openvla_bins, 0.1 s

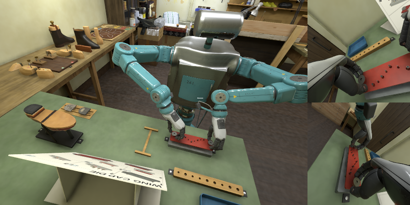R 103 153 684, -6 74 66, 72 50 -49, 29, tips 15 25 124, 24 68 125, 7 68 125. L 275 191 655, -6 75 66, -11 -66 74, 29, tips 15 -25 125, 24 -69 125, 6 -69 126. Base. Camera 1478, 6 -75 -66

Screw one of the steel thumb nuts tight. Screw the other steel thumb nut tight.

128 128 128 130 108 111 75 128 129 128 128 128 128 128 128 128 128 127 128 129 109 112 70 128 126 128 128 129 128 128 130 128 128 128 128
